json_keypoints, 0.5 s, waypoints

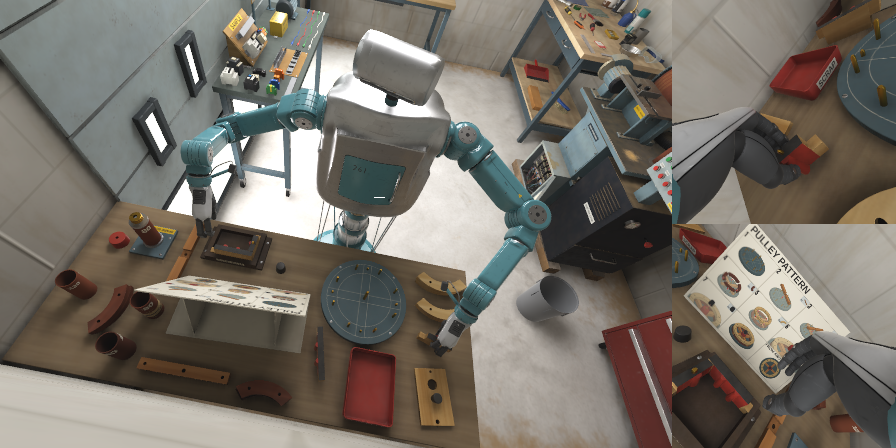R 381 -460 1061, 0 -1 -100, 98 17 0, 45, tips 15 17 125, 21 77 126, 4 77 125. L 549 304 916, 0 1 -100, -94 33 0, 20, tips 14 -27 124, 21 -62 126, 4 -63 125. Base. Camera 830 -87 1877, -55 0 -83, -16 98 11
{"right": {"points": [381.7, -458.9, 1181.3, 349.6, -465.2, 1061.5, 413.1, -454.1, 1061.2], "thumb": [15.3, 17.0, 124.8], "index": [21.3, 76.5, 126.1], "middle": [3.7, 76.6, 125.4]}, "left": {"points": [548.9, 303.4, 1035.6, 530.5, 310.8, 915.6, 568.4, 297.4, 915.7], "thumb": [14.4, -27.3, 124.1], "index": [21.0, -62.2, 125.5], "middle": [4.0, -62.8, 124.9]}, "base": [0.0, 0.0, 0.000]}

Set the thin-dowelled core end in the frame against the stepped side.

{"right": {"points": [381.8, -458.5, 1180.8, 348.9, -464.7, 1061.1, 412.9, -453.5, 1060.5], "thumb": [15.5, 17.0, 124.8], "index": [21.3, 76.6, 126.0], "middle": [3.8, 76.7, 125.4]}, "left": {"points": [548.7, 303.2, 1147.9, 536.8, 308.0, 1027.9, 560.9, 299.4, 1027.9], "thumb": [16.3, -43.9, 119.2], "index": [20.5, -50.2, 121.6], "middle": [4.2, -57.4, 123.1]}}
